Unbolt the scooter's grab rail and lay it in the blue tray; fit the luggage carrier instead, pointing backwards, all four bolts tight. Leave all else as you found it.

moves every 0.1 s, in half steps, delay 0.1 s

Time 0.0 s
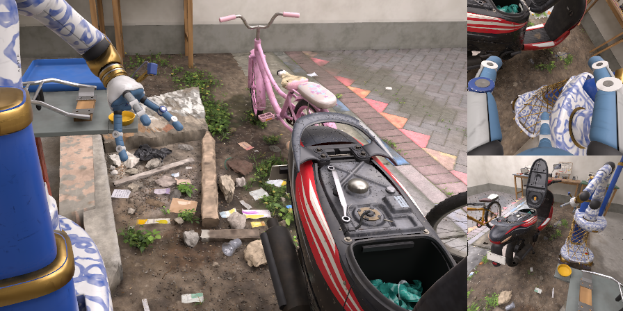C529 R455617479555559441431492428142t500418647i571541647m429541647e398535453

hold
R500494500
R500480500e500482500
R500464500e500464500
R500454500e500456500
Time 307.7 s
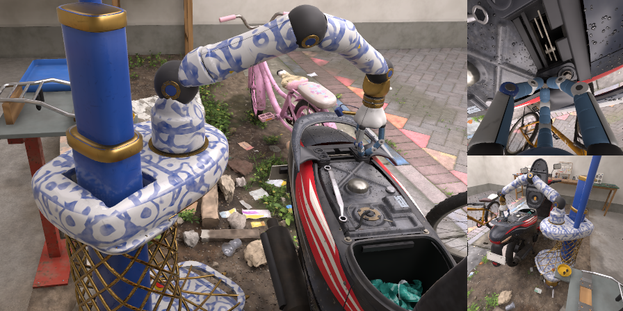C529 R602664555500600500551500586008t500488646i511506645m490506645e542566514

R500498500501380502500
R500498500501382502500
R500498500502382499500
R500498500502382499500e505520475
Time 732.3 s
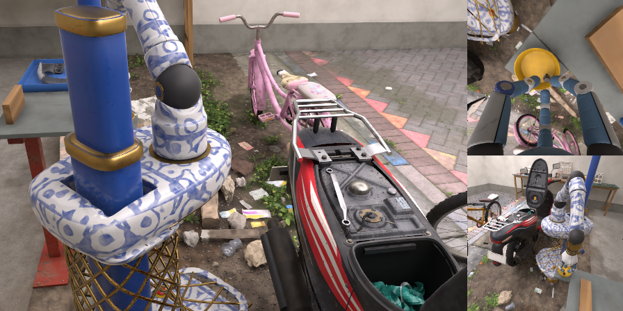C529 R404662627500600500458500591020t500482647i515509646m485509647e432550569

hold
R500498500
hold
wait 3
R501506502
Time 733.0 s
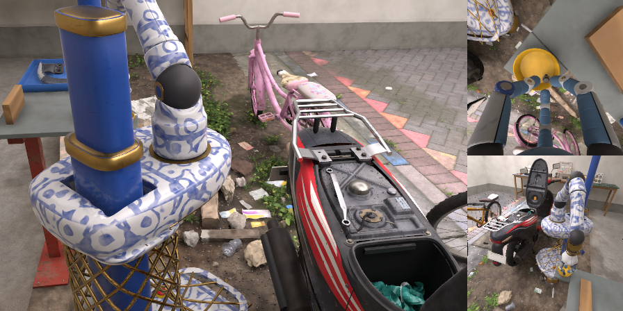C529 R404662627500600500458500591020t500482647i515509646m485509647e432550570

R502512506
R504520510
R504526510
R502524509
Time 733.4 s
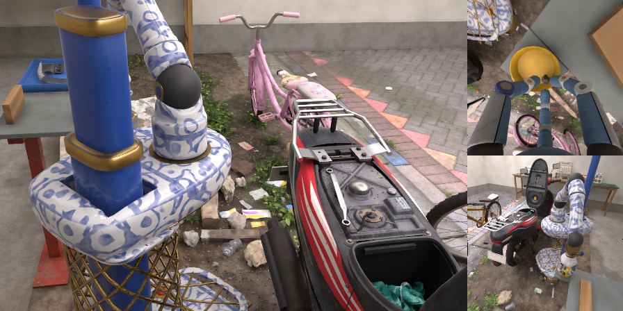C529 R405666629500600500458500591020t500482647i515509646m485509647e431553572

R501518504e491512505
R502514499m499500500
R500514497
hold
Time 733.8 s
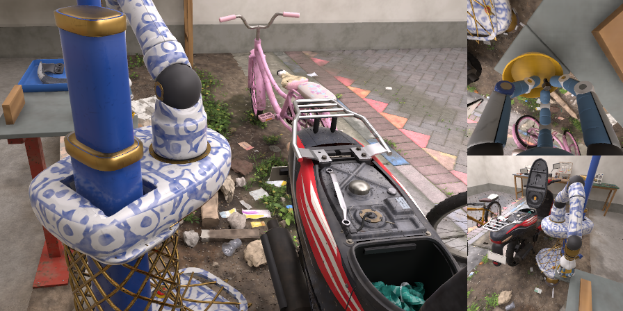C529 R405670629500600500458500591019t500482647i515509646m485508646e430555573

R500500500
Rm498501501
hold
Rt500503500i498499501m499501501
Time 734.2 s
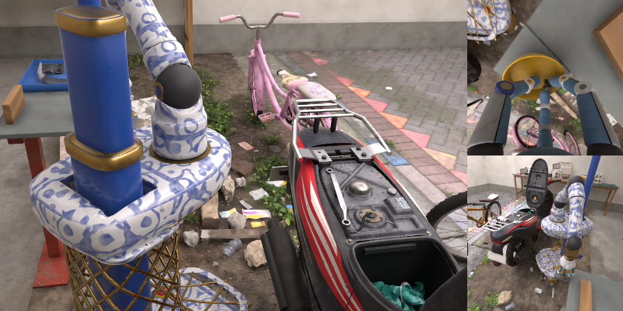C529 R405670629500600500458500591019t500482647i515509646m485508646e430555573

Rt500505500i496498500
Rt500505500m500501500
Rt500501499i498499499m503499499
Rt500503498i494497497m507497497
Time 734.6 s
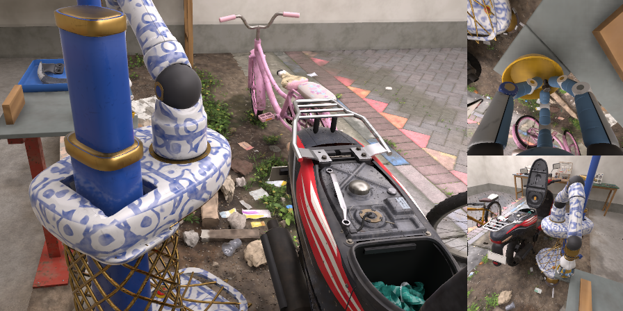C529 R405670629500600500458500591014t500487647i513507647m485508647e430555573

Rt500506496i490494494m512494494
Rt500509495i487493492m514493492
Rm513493493
Rt500507497i488495494
